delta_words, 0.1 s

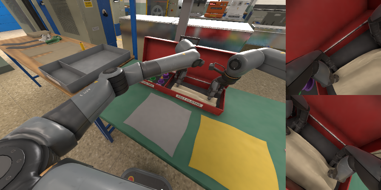R 375 388 368, -20 93 -32, 48 38 79, 11, tips 17 30 124, 24 57 125, 6 58 125, -13 40 67. L 230 389 480, -16 94 -29, -48 -33 -81, 10, tips 17 -31 124, 24 -57 125, 6 -58 125, -13 -40 67. Base. Head 14 46. Camera 419, 0 72 70, 100 0 0

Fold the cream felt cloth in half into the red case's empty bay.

R down 1 away 1 close 9t500505500i499494500m500495500r500500499 L away 1 tipaway 0 close 9t500495500i499506500m500505500r500500500
